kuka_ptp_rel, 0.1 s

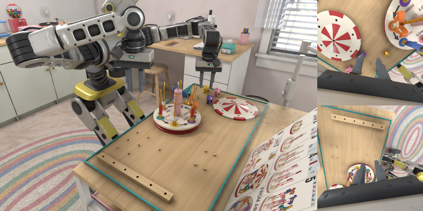R joints 127 59 -102 107 -66 104 117, 385 -270 240, 0 0 -100, -93 -38 0, 26. L joints 103 33 -98 93 101 -89 -2, 468 127 123, 0 -1 -100, -88 -48 0, 34. Torso joints 220. Base. Camera 793 -739 527, -49 72 -50, 83 56 0

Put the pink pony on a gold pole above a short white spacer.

L: PTP_REL {A1 -0.77, A2 2.64, A3 0.01, A4 0.47, A5 -0.86, A6 -0.13, A7 -5.76}
